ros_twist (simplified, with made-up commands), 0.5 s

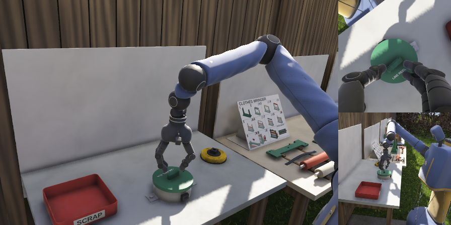R 646 -73 112, 1 0 -100, 82 57 1, 42, tips 0 -33 177, 15 31 178, -15 31 178. Base. Camera 173 678 652, 53 -78 -35, -81 -58 6

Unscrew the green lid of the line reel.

twist: {linear: {x: 0.001, y: 0.000, z: -0.052}, angular: {x: 0.02, y: 0.00, z: -0.82}}
gripper: {position: 0.031}
thumb: {thumb_x: 0.000, thumb_y: 0.010, thumb_z: 0.000}
index: {index_x: 0.000, index_y: -0.009, index_z: 0.000}
middle: {middle_x: 0.000, middle_y: -0.010, middle_z: 0.000}
cmd_vel: {linear: {x: 0.000, y: 0.000}, angular: {z: 0.000}}
